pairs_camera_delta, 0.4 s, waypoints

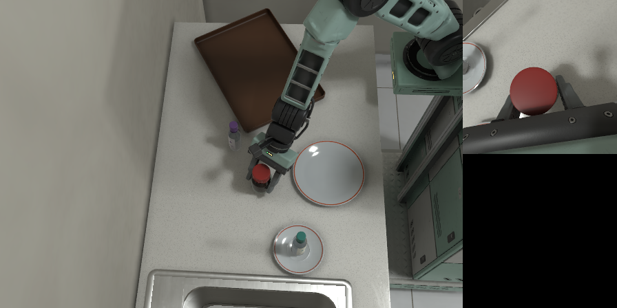R 75 71 1321, -29 76 58, -81 -52 29, 54. Camera 1285, -6 -41 -91

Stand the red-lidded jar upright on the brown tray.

position x=+17 y=-146 z=+27 rotation rx=+0.6 ry=+5.5 rz=+11.9 grip=-7
